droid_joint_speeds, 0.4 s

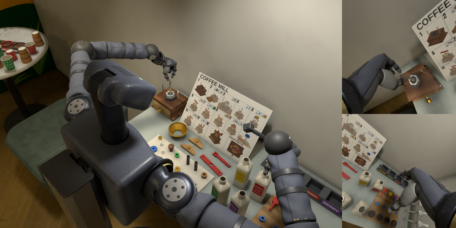R joints 105 85 -87 131 -104 77 -133, 440 -329 1140, 0 0 -100, 100 0 0, 96, tips 15 -12 123, 21 106 124, 4 106 125, -13 107 122, -28 104 102. L joints 108 58 -122 86 80 -42 35, 641 372 1022, 0 0 -100, -100 2 0, 7, tips 15 -31 124, 16 -63 125, 7 -44 74, -10 -40 66, -21 -39 59. Torso joints 747. Base. Camera -221 -497 1939, 51 51 -70, 70 -71 -1

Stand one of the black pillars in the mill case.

[0.00, 0.00, 0.00, 0.00, 0.00, 0.00, 0.00, 0.00, 0.000, 0.000, 0.000, 0.000, 0.000, 0.000, 0.000, 0.000, 0.000, 0.000, 0.000, 0.000, 0.000, 0.000, 0.000, 0.03, 0.01, 0.02, 0.01, 0.02, -0.05, -0.03, 0.92, 0.000, 0.000, 0.000, 0.000, 0.000, 0.000, 0.000, 0.000, 0.000, 0.000, 0.000, 0.000, 0.000, 0.000, 0.000, 0.000, 0.000, 0.000, 0.000]
